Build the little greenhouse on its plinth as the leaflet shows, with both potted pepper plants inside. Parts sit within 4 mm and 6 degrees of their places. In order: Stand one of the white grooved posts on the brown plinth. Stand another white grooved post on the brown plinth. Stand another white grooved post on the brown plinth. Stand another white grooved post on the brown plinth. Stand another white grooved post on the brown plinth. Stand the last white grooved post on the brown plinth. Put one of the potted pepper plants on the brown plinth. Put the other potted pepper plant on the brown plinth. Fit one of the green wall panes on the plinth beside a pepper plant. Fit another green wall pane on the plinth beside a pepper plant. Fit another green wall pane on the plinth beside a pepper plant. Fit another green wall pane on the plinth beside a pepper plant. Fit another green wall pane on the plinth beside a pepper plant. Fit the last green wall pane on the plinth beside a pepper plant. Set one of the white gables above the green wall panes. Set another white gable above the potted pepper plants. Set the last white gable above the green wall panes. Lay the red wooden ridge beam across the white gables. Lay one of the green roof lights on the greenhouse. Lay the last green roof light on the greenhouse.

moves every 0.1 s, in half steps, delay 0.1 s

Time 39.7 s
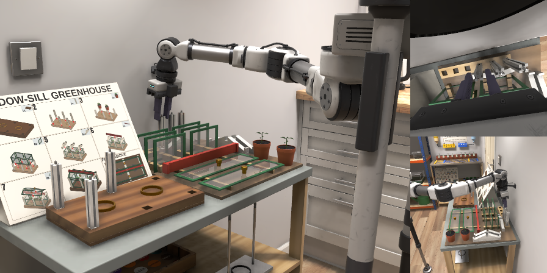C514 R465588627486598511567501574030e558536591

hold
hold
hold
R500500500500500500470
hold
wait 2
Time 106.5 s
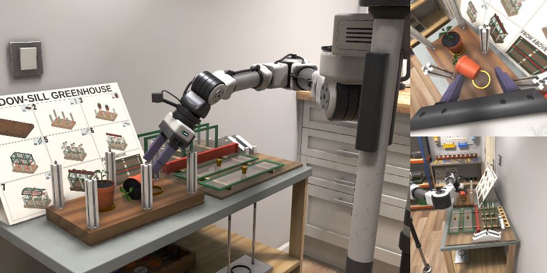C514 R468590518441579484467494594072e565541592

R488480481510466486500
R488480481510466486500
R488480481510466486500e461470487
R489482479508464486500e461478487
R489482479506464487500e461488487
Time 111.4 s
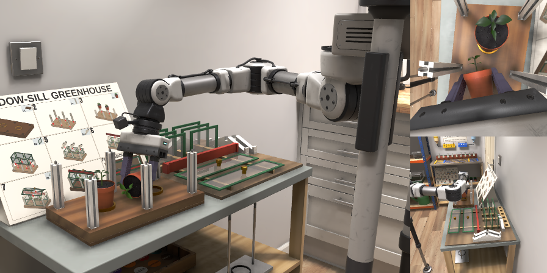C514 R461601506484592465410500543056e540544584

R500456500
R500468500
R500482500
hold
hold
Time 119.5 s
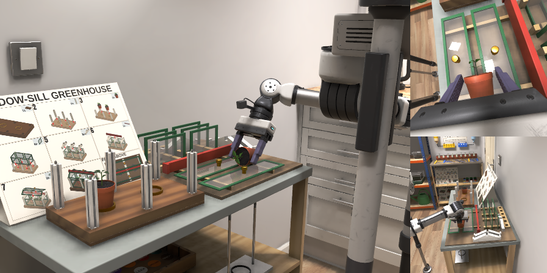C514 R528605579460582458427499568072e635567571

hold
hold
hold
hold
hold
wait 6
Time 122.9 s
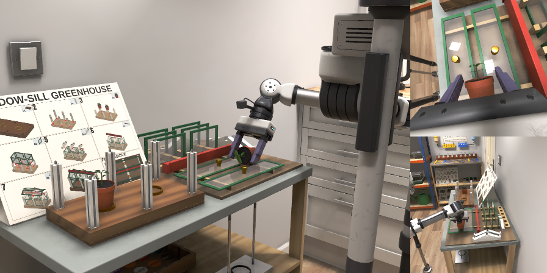C514 R528605579460582458427499568072e635567571

hold
hold
hold
hold
hold
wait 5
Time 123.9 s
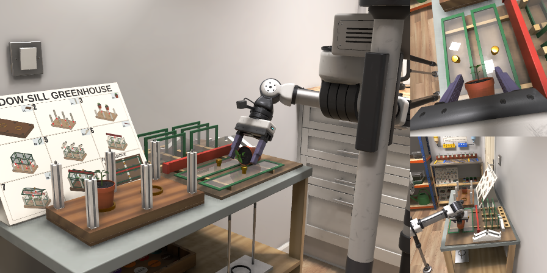C514 R528605579460582458427499568072e635567571

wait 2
R501500502504500495500
R502498503508500490500
R504496502516500485500
R505496504523500481500
R503496505527500476500e484436527
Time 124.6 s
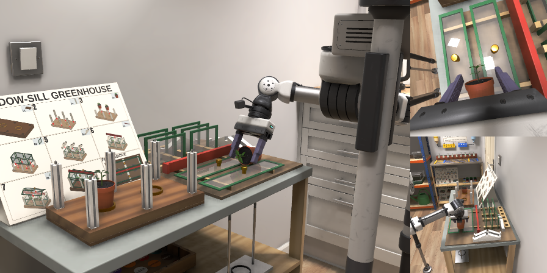C514 R529605579465586463427500568072e635563573

R504494507528500473500
R504494507530500472500
R506494506531500474500
R507496507529500475500
R506496506528500473500e455440526
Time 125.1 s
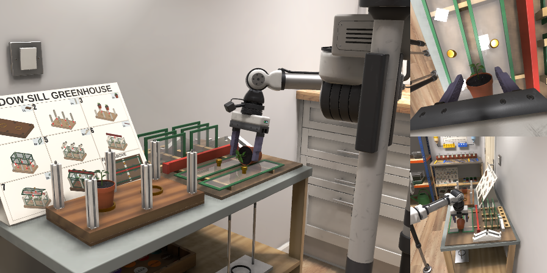C514 R530604581488599488427499568072e626545581

R506496506528500473500e445438525
R504496507530500472500
R506498506528500473500
R504496507528500473500
R504498507529500475500
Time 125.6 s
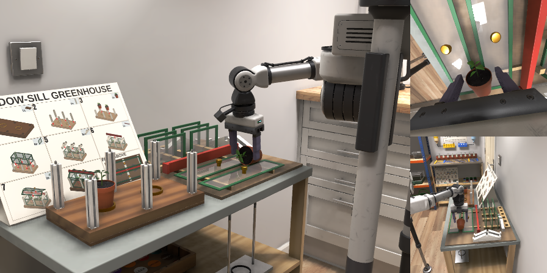C514 R532603582509599510427500568072e615534586

R504498507531500474500
R506500506530500472500e421460514
R506500506528500473500
R504500507528500473500
R503500505528500473500
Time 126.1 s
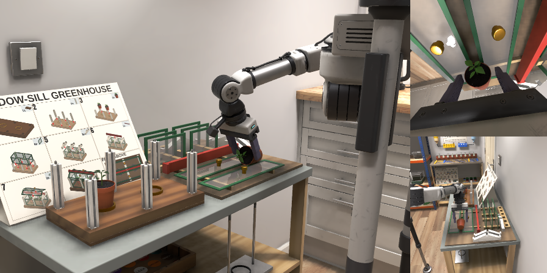C514 R533603584533587536427500568072e593524590

R503500505531500474500e408472501
R505500504529500475500e406462493
R503498505524500478500
R502498503518500484500
R501500502511500491500
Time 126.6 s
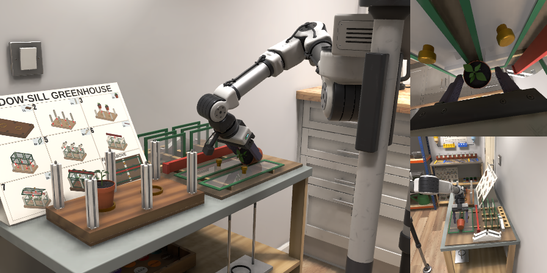C514 R534603585550568554427500568072e574519590

hold
hold
hold
hold
hold
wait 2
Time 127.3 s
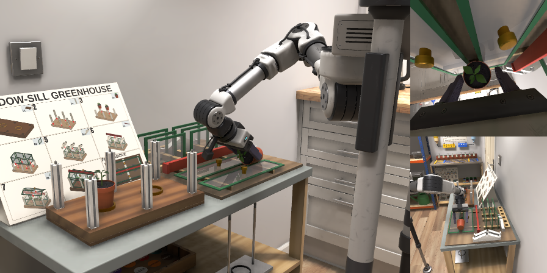C514 R534603585552565556427500568072e572519590

hold
hold
hold
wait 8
R508504505501500497500
R515508509501500494500
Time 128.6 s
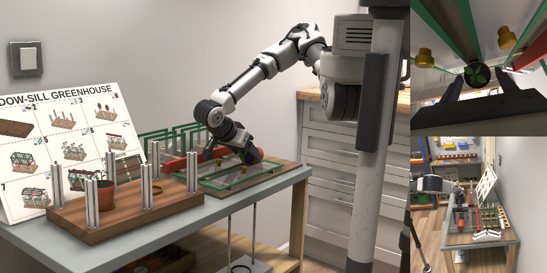C514 R534603585552565556427500568072e572519590

R516512511
R511510510
R504506507
R502504503
hold
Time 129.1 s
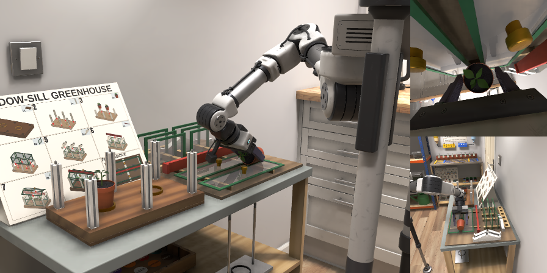C514 R537606588553563556427501568072e574520590

hold
R500500500500500500460
R500500500500500500460
R500500500500500500460
hold
R500500500500500500460
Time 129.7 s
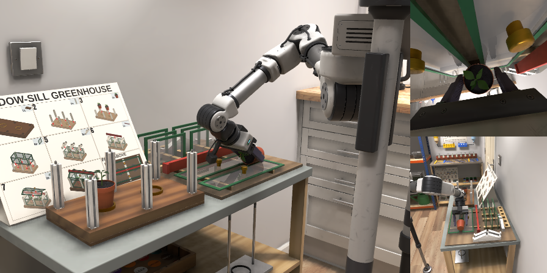C514 R537606588553563556427501568061e574520590

R500500500500500500460
R500500500500500500490
R500500500500500500490
R500500500500500500490
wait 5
R500482500e501480494
R499462498
R493450493497500502500
R485452484494500506500
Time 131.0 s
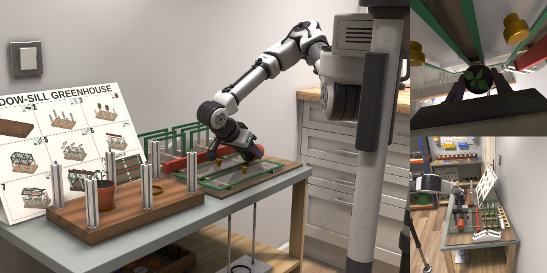C514 R537601587553564556427501568056e575516589

R468460468487500513500
R449468449478500521500
R436480436472500527500e503502501
R431488432470502528500e498510504
R429494429470502528500e493520507
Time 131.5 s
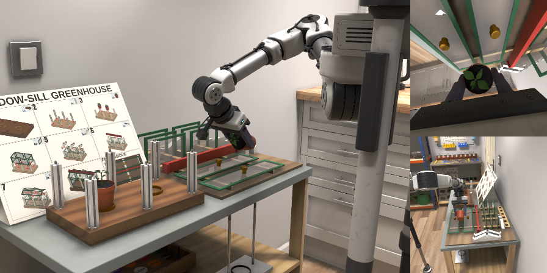C514 R528593578543577547427500568056e577514588

R429496429469502529500e491530508
R428498427469500529500e489530509
R426500428469500529500
R426500428470500531500
R428500427470502531500
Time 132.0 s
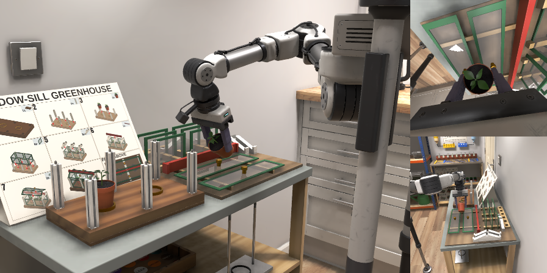C514 R510592560523594524427500568056e574520590

R428500427469502529500e482546509
R427502425469502529500e478544507
R425502426469500529500e481548507
R426500428469500529500e480554506
R428500427469500529500e479558504
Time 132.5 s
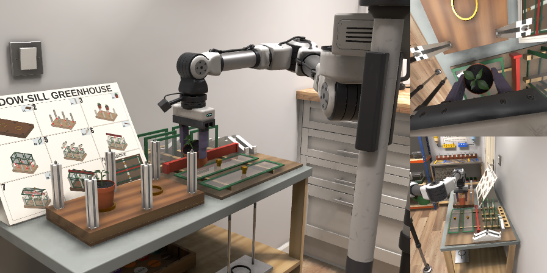C514 R490592540496600495428500569056e568534592

R428500427469502529500e474560500
R428502427470502528500e474562500
R430504430470502528500
R438510440474500526500
R451512453480500520500e485550495
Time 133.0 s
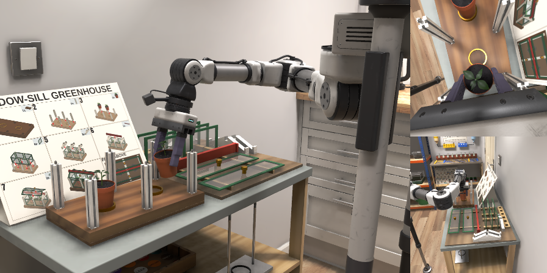C514 R473592523473592471429501570056e562549592

R470510471487500513500e490530495
R486508485e497514499
hold
hold
hold
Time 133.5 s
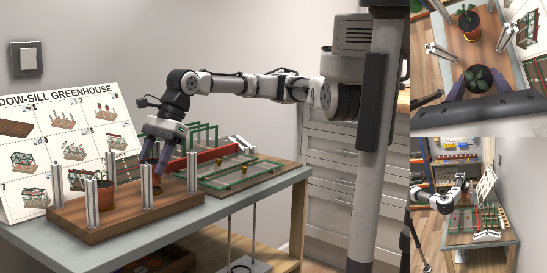C514 R468594518466587464428501570056e560553591

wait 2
R500510500499500503500
R500520500
R501524502
R501520502500502500500
R500516500
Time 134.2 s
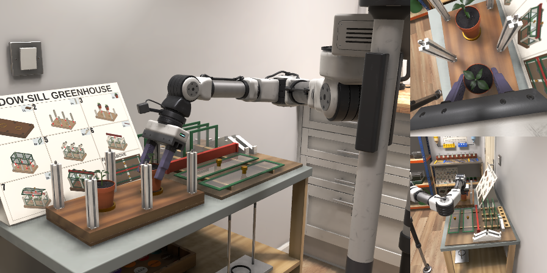C514 R468597518465586464428500570056e561555591

R500512500
R500508500
hold
hold
R500502500500500500516
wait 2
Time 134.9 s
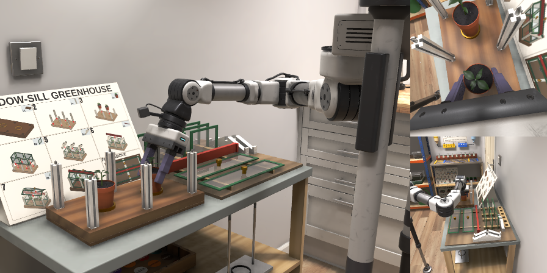C514 R468599518464586464429500570056e562557591

hold
hold
hold
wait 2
R500482500
R500462500
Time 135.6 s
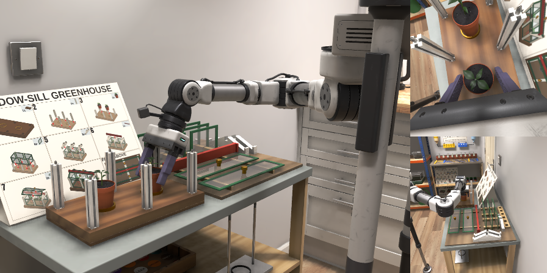C514 R468600518464586464429500571072e562557591

R500432500e491462501
R499412498500500500460e489450502
R493396504502500499460e484438501
R488396515502500496460
R478404540506498494500
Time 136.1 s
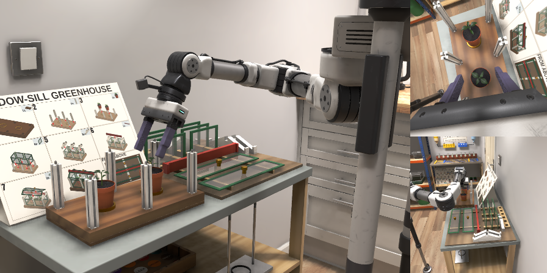C514 R467580518465587465429500571072e560548591

R471424563509498492460e481446493
R471448589511498488469e490452495
R478470604515500486500e491458494
R486490613516500485500e498476497
R490502615516498485500e498478497
